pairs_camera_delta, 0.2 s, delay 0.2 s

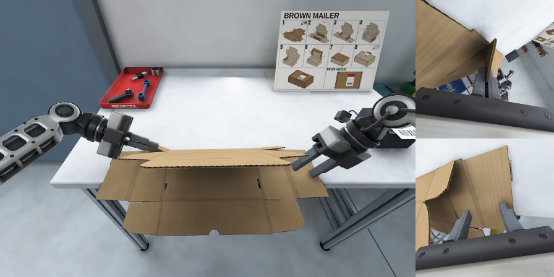R 253 79 473, -47 61 63, 88 33 33, 55. L -147 22 497, 90 33 29, 35 -93 -2, 2. Base. Head 0 45. Camera 1222, 0 -70 -71

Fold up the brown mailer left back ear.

R: position x=+0 y=+2 z=+1 rotation rx=-0.1 ry=+0.0 rz=-0.1 grip=+1 | L: position x=-2 y=-18 z=+10 rotation rx=-26.8 ry=-2.4 rz=-11.4 grip=-2 | base forward=+0 left=+0 turn_left=+0.0
